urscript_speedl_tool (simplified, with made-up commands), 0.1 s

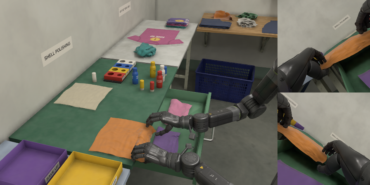R 58 775 1001, -71 69 16, -67 -73 14, 50, tips 15 15 124, 21 79 125, 4 79 125, -13 80 122, -27 82 110. L -8 775 816, -68 67 30, 62 74 -26, 22, tips 15 -29 123, 21 -65 125, 4 -67 125, -13 -64 121, -28 -65 109. Base. Camera 1553, -1 50 87, 100 1 0

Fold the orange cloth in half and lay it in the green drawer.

right: speedl(in_tool([-0.003, 0.002, 0.017, 0.00, 0.00, 0.00]), a=5)
right: rq_move(124)
right: set_thumb([0.000, 0.000, 0.000])
right: set_index([0.000, 0.000, 0.000])
right: set_middle([0.000, 0.000, 0.000])
right: set_ring([0.000, 0.000, 0.000])
right: set_little([0.000, 0.000, 0.000])
left: speedl(in_tool([-0.002, -0.005, -0.016, 0.00, 0.00, 0.00]), a=5)
left: rq_move(229)
left: set_thumb([0.000, 0.000, 0.000])
left: set_index([0.000, 0.000, 0.000])
left: set_middle([0.000, 0.000, 0.000])
left: set_ring([0.000, 0.013, 0.000])
left: set_little([-0.001, 0.011, 0.000])
set_base([0.000, 0.000, 0.00])
